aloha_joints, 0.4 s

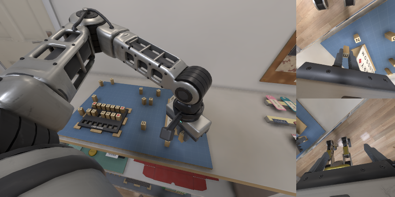R joints 125 52 -90 127 -56 98 -102, 290 -170 264, 0 0 -100, 0 -100 0, 110. L joints 106 36 -107 129 87 -73 -106, 346 87 99, 16 -6 -99, 33 95 0, 17. Torso joints 350. Base. Head 37 40. Camera 108 51 432, 61 46 -65, 60 -80 0
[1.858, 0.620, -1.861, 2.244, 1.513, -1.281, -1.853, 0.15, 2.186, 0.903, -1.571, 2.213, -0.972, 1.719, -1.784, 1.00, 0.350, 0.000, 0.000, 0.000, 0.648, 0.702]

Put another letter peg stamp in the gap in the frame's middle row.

[1.901, 0.883, -1.907, 2.395, 1.487, -1.388, -1.440, 0.00, 2.186, 0.903, -1.571, 2.213, -0.971, 1.719, -1.784, 1.00, 0.350, 0.000, 0.000, 0.000, 0.648, 0.702]
